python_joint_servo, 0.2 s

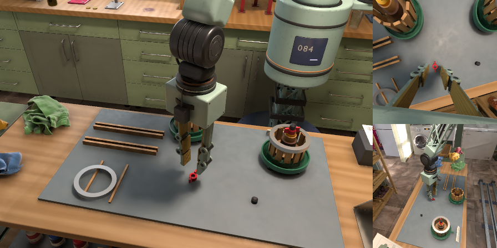R joints 26 56 95 0 29 2, 770 -368 82, -1 0 -100, 48 88 0, 42. Torso joints 149. Camera 1368 -293 687, -77 -12 -62, -17 99 1
arm.servo_j([0.460, 0.978, 1.661, -0.004, 0.513, 0.041])
arm.gripper.move(0.042)
torso.move(0.149)

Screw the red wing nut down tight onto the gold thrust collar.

arm.servo_j([0.462, 0.993, 1.662, 0.004, 0.490, -0.080])
